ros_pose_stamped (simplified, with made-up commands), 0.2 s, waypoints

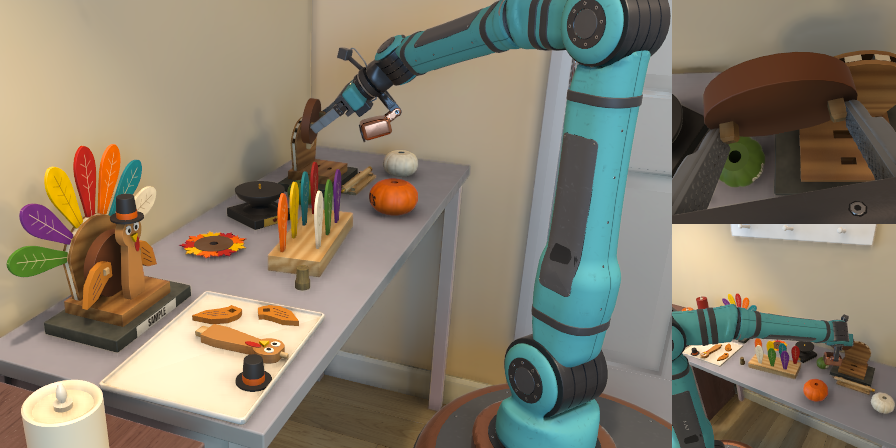R 623 -353 179, 76 -1 -64, 9 -99 11, 87. Base. Camera 109 1137 556, 28 -88 -37, -95 -31 2
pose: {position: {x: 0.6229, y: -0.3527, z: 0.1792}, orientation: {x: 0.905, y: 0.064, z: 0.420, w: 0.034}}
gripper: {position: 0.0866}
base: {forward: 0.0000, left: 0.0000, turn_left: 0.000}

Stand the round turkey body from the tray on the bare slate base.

pose: {position: {x: 0.6329, y: -0.4166, z: 0.1469}, orientation: {x: 0.918, y: -0.007, z: 0.396, w: 0.014}}
gripper: {position: 0.0766}
base: {forward: 0.0001, left: 0.0002, turn_left: 0.000}
